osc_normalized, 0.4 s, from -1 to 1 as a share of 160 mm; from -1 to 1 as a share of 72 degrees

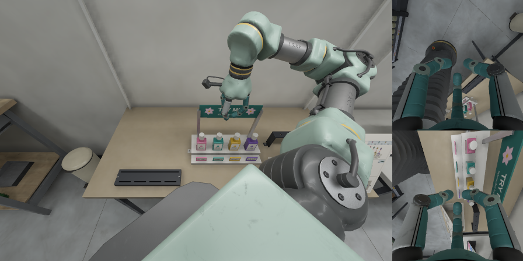R 301 -373 1176, 0 1 -100, 28 -96 -1, 20, tips 0 -18 146, 15 9 146, -16 9 147. L 335 459 1218, -1 0 -100, 91 42 -1, 26, tips 0 21 147, 18 -10 146, -18 -11 146. Base. Head -38 49. Camera 85 -48 1517, 51 -41 -76, -62 -78 0

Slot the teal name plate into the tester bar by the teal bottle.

[0.048, -0.138, 0.261, -0.005, 0.000, -0.092, 0.73, 0.000, 0.000, 0.000, 0.000, 0.000, 0.000, 0.000, 0.000, 0.000, 0.000, 0.000, 0.000, 0.000, 0.000, 0.000, 0.64, 0.000, 0.000, 0.000, 0.000, 0.000, 0.000, 0.000, 0.000, 0.000, 0.000, 0.000, 0.000, 0.000, 0.000]
